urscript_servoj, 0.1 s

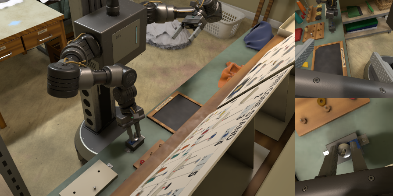R joints 124 49 -124 136 -73 -11 9, 458 -349 56, 34 -11 -93, -29 -96 1, 25. L joints 86 43 -39 125 -65 32 -104, 397 89 309, -9 -87 -48, -89 29 -36, 110. Torso joints 581. Base. Camera 913 -952 980, -41 61 -68, 81 58 4
servoj([2.1625, 0.8601, -2.1637, 2.3738, -1.2782, -0.1867, 0.1519]) # right
rq_move(196) # right
servoj([1.5062, 0.7493, -0.6723, 2.1773, -1.1352, 0.5553, -1.8112]) # left
rq_move(0) # left
set_torso([0.581])
set_base([0.000, 0.000, 0.0000])

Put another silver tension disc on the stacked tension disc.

servoj([2.1621, 0.8600, -2.1637, 2.3729, -1.2781, -0.1864, 0.1512]) # right
rq_move(161) # right
set_base([0.000, 0.000, 0.0001])
